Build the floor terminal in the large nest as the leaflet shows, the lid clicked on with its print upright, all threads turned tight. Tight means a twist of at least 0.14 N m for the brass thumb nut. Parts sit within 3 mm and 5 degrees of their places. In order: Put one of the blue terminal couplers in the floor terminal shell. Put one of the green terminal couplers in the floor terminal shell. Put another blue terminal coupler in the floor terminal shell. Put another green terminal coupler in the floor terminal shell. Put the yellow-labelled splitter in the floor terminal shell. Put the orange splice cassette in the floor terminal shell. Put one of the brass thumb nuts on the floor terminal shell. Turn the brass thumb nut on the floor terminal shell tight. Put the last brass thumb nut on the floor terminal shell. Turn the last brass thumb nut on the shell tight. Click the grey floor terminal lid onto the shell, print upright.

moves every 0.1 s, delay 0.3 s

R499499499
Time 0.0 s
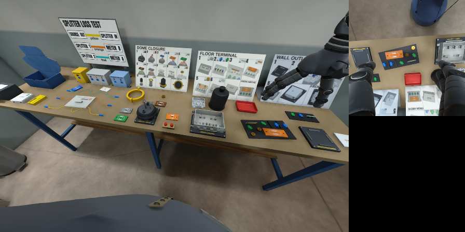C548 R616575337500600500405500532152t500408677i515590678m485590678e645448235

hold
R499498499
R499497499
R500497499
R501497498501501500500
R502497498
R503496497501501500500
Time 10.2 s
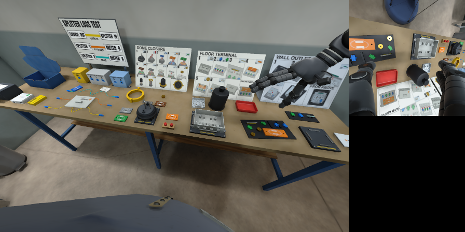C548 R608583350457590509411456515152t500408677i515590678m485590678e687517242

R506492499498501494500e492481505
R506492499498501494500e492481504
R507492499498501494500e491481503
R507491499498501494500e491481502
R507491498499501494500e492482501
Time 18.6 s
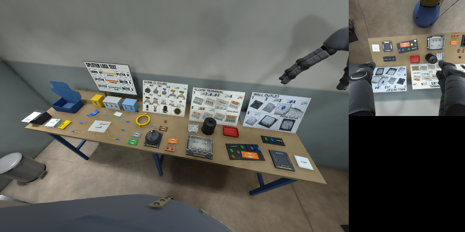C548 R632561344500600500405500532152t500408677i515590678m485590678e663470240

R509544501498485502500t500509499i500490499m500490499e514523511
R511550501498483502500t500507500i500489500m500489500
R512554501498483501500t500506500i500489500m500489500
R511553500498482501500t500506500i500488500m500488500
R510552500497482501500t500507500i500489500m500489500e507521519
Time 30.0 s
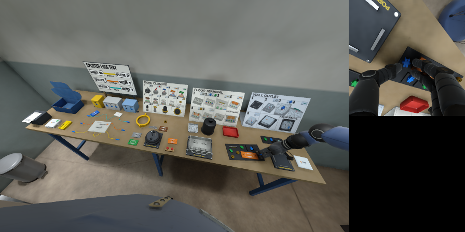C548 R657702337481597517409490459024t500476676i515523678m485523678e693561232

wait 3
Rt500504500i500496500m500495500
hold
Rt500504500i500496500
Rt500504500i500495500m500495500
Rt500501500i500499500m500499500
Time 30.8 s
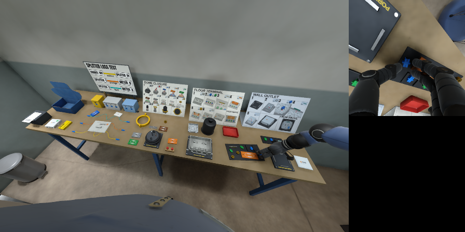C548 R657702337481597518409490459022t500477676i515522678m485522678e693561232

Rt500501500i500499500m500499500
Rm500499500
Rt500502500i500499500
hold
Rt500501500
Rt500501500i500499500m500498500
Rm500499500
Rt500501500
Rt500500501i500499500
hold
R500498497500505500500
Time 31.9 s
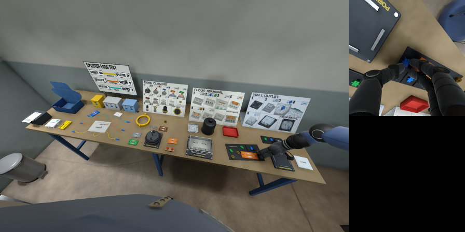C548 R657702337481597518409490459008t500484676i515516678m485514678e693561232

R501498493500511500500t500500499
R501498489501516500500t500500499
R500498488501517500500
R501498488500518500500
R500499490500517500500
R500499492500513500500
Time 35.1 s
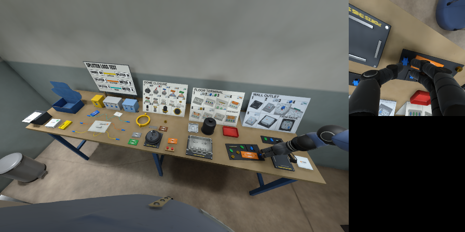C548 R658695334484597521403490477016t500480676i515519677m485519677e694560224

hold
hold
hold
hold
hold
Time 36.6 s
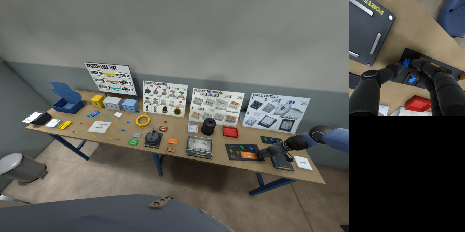C548 R657703336483597519406490467019t500479677i515520678m485520678e693562230

Rt500502499i500498499m500498499
Rt500503499i500497499m500497499
R499499499
Rt500502500i500498500m500498500
hold
Ri500499500
Ri500499500m500499500
hold
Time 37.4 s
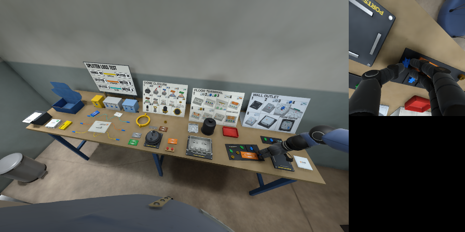C548 R657703336483597519406490467011t500483676i515516678m485516678e693562230

hold
R500498496500506500500t500501500
R501498492500511500500
R501498490500513500500
R501498490501514500500m500499500
R500498491501514500500
R501498492500513500500
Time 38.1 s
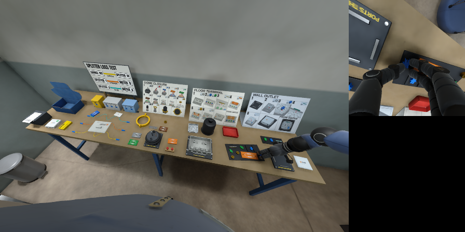C548 R658703334485597521403490477008t500484676i515515678m485515678e694562227

R500498495i500499500
R499499497500502500500t500499501i500500501
R499499499
hold
hold
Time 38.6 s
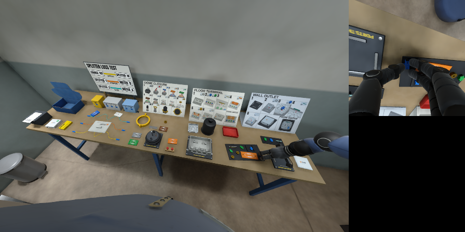C548 R659702331489597524401489496008t500484676i515515678m485514678e694563221

hold
Rt500495500i500506500m500506501
Ri500507499
Ri500505499m500505500
Ri500501500
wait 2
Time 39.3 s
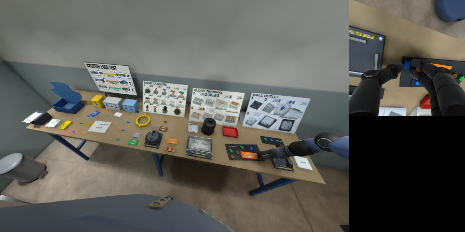C548 R659703331489597524401489497018t500479677i515520678m485519678e694563221

R499491499498502499500t500497500i500502500m500503500e500495505
R499484499496503499500
R498485499492506499500
R499492498488509499500
R500496498485510499500
R500497497486510499500
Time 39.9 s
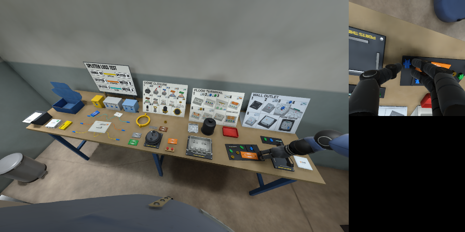C548 R659700331490597521400490499023t500476677i515522678m485522678e694562222

R499497497491507499500
R499498498496502499500
hold
hold
hold
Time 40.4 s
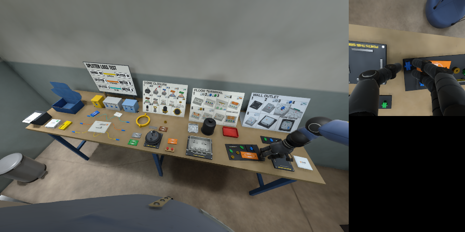C548 R659698328493600503402492517025t500476677i515523678m485523678e693560235

hold
hold
hold
R498501501494500502500
R496503503488499503500
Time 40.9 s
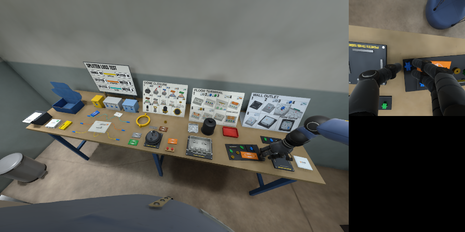C548 R659698329493600501402493517025t500476677i515523678m485523678e692560237

R495505505485499504500e487501551
R496505505485499504500e485502548
R497506503490499502500
R497507500495500501500
R498504499
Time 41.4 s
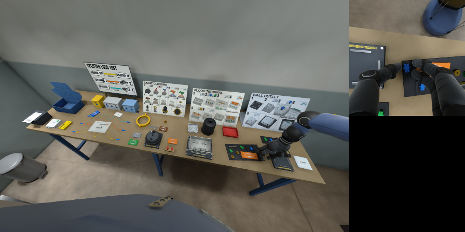C548 R658700330489599487402491517025t500476677i515523678m485523678e689561250

hold
hold
hold
hold
hold
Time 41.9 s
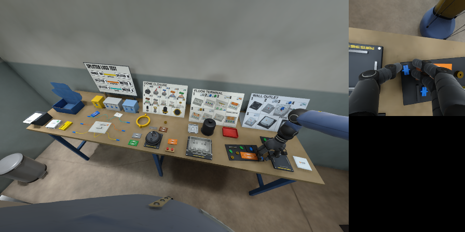C548 R658704330486597478402490518025t500476677i515523678m485523678e686564258

R499498500
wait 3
Rt500506500i500495500m500495500
hold
Rt500506500i500495500
Rt500504500i500495500m500495500
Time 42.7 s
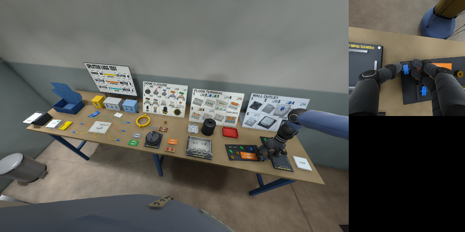C548 R658704330486597478402490517025t500476677i515523678m485523678e686564258

Rt500503499i500498500m500499500
Rt500501500i500498500m500497500
hold
hold
R499498497500505500500
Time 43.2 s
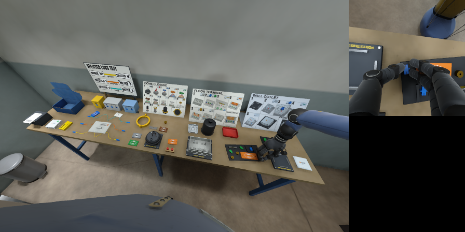C548 R658704330486597478402490517010t500484677i515515678m485516678e686564258

R500498495500511500500
R500499494500513499500
R500499494500512499500
R499498496501508500500
hold
hold
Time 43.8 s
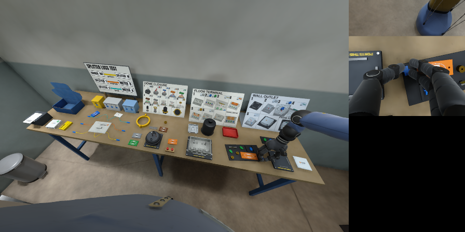C548 R658704329484597480406490532009t500483677i515515678m485515678e688565255

R499499500
hold
hold
hold
hold
R499499498
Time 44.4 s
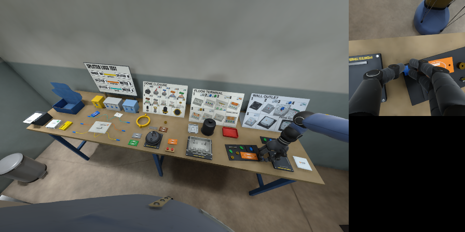C548 R658704328482597482407490536009t500483677i515515678m485515678e688565252

hold
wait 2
Rt500493500i500507500m500508500
Rm500510500
Ri500506500
R498498500m500503500
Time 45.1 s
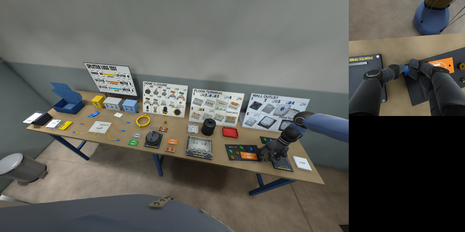C548 R658704328482597482407490536009t500483677i515515678m485515678e689565252

Rm500499500
hold
hold
hold
R499492500501498499500
R499487500503496499500
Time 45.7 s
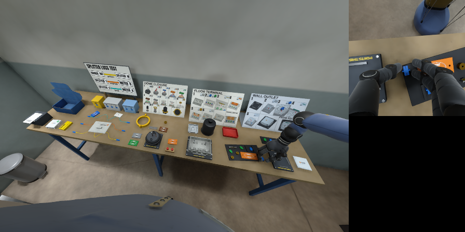C548 R658704328482597482407490536023t500477677i515522678m485523678e688565252

R500490501507493498500
R500497501510490496500
R500500501511489495500
R500501501511489496500
R500503501508491497500e503500487
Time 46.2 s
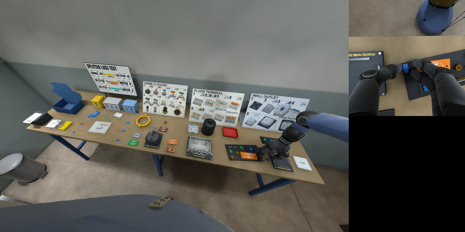C548 R659701328486598487405490528023t500477677i515522678m485522678e690563248

R499505501505494498500
R499507501503498499500
R499508499
R499504499501500500500
hold
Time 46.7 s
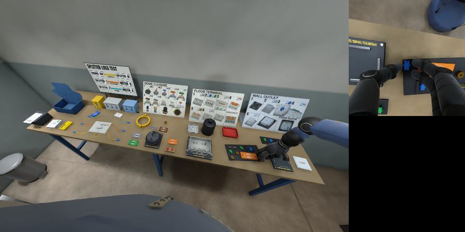C548 R659704330493600499401493511023t500477677i515522678m485522678e691563241

hold
hold
Rt500505500i500496500m500496500
Rt500506500i500495500
Rt500506500i500495500m500495500
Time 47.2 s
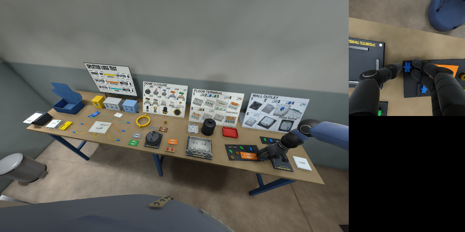C548 R659706330493600500401493511023t500477677i515522678m485522678e691564241

Ri500496500m500495500
Rt500503498i500498499m500499499
Rm500500499
hold
Rt500502499
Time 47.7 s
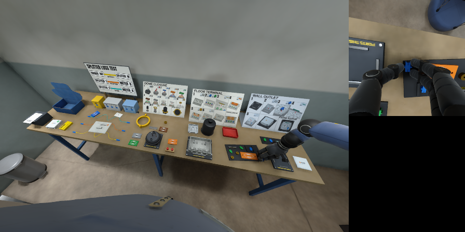C548 R659706330493600500401493511014t500482677i515518679m485518678e691564241

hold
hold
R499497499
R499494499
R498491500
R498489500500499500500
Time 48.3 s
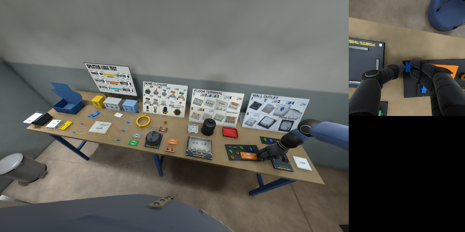C548 R659706330493600500401493511014t500482676i515518678m485519678e691564241

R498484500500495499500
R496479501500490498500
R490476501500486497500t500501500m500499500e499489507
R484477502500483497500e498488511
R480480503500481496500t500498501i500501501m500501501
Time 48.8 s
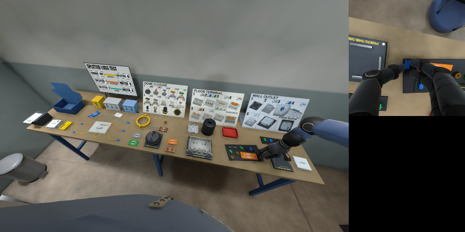C548 R659701330494600500400494506012t500483676i515517678m485519677e692563239

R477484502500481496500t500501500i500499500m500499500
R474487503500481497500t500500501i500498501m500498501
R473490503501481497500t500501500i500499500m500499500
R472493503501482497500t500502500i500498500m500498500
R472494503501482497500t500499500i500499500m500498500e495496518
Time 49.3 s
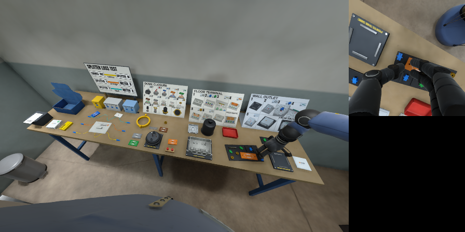C548 R650691331500600500404500474011t500484676i515517678m485518678e691558244

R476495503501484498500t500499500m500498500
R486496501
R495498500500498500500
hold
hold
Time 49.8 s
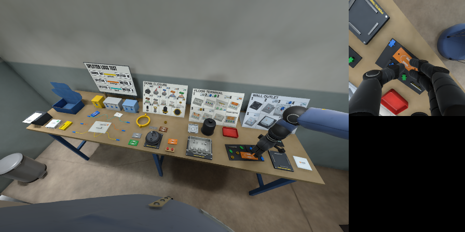C548 R637688333505600503417505445009t500484676i515515678m485516678e689554252

R500499499500501500500t500499500i500501500m500501500
R508502498499507501500t500492500i500508500m500507500
R516505497499514502500
R521507496499519503500
R523508496499520503500
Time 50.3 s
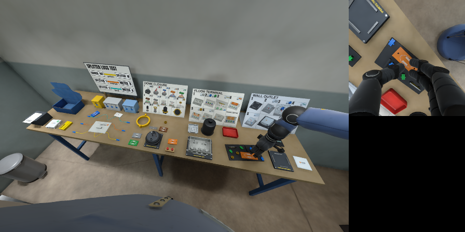C548 R638688333504600502416505446011t500483676i515516678m485516678e689554253

R522508496499519503500m500501500
R521507497500518503500
R521509496500519503500e503506487
R520511496500519503500e503506486
R516512497500516503500e502507490
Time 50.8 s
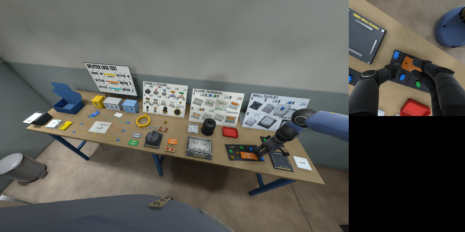C548 R649693332499600499403499477025t500476676i515523678m485522678e690558246

R512513497500513502500
R506508498500508501500
hold
R498498499501500500500
R498498499
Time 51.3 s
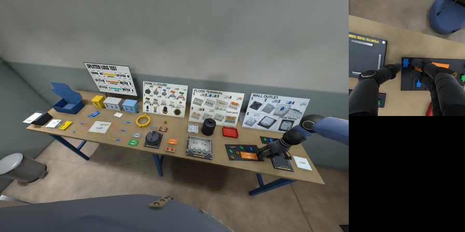C548 R659700330493600500400493507025t500476676i515523678m485522678e692561240

hold
hold
hold
hold
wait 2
R499506499
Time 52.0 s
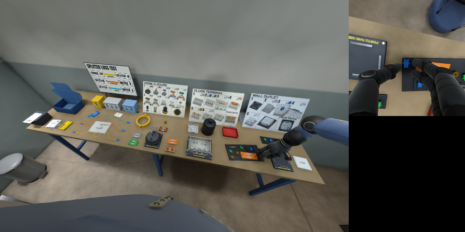C548 R659700330493600501401493507025t500476676i515523678m485522678e692561239

R500514499
R500515499
R500511499
R499504499
hold
R499500499
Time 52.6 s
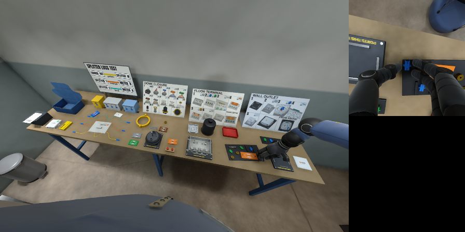C548 R659705330493600500401493507025t500476676i515523678m485522678e692564241

Rm500501500
Rt500504500i500496500m500496500
Ri500495500
Rt500504500m500496500
Rt500504500i500494500m500495500
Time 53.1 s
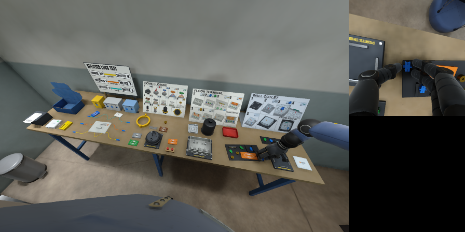C548 R659706330493600501401493507024t500476676i515523678m485522678e692564241

Rt500504500m500495500
Rt500501500i500497499m500499500
Rt500501499i500496498m500499499
Rt500502499i500495498m500498499
Ri500495499
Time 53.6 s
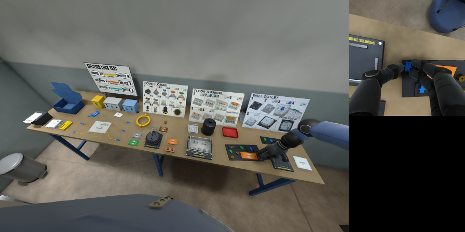C548 R659706330492600501401492507015t500482677i515521679m485517678e692564241

hold
Ri500497500
hold
R499498499
R499496499
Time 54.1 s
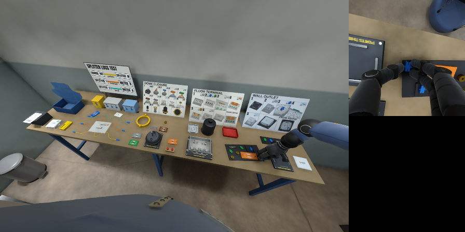C548 R659706330493600501401493507014t500482676i515519678m485518678e692564241

R499493499
R499489499
R497483499500496499500
R495479500500491498500
R491477502500486497500e499489507
